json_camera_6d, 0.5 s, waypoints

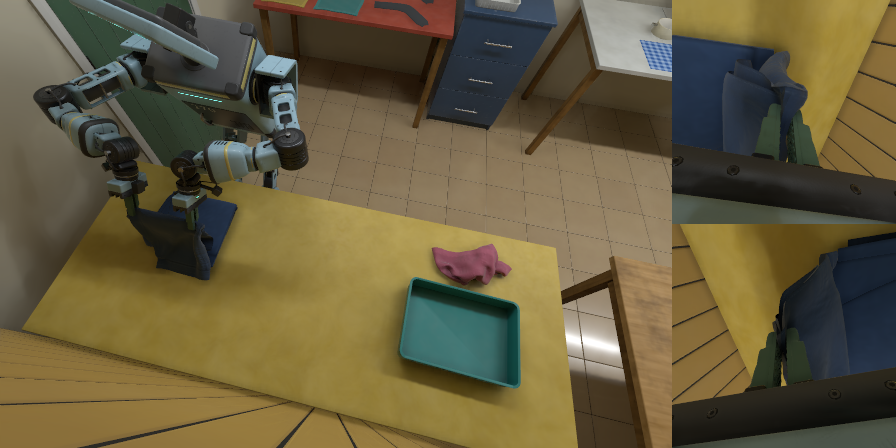R -669 -43 1051, -15 85 50, 19 -48 86, 8. L -466 2 1038, -14 85 51, -18 48 -86, 9. Base. Camera 1126, 3 -47 -88
{"right": {"position": [-0.669, -0.043, 1.051], "rotation": [-0.972, -0.219, 0.088, 0.185, -0.478, 0.859], "gripper": 0.008}, "left": {"position": [-0.466, 0.002, 1.038], "rotation": [0.974, 0.210, -0.086, -0.180, 0.484, -0.856], "gripper": 0.009}, "base": [0.000, 0.000, 0.000]}

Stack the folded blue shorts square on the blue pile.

{"right": {"position": [-0.643, -0.101, 1.213], "rotation": [-0.971, -0.221, 0.091, 0.135, -0.190, 0.973], "gripper": 0.006}, "left": {"position": [-0.442, -0.058, 1.200], "rotation": [0.974, 0.209, -0.091, -0.134, 0.205, -0.969], "gripper": 0.005}, "base": [0.000, 0.000, 0.000]}
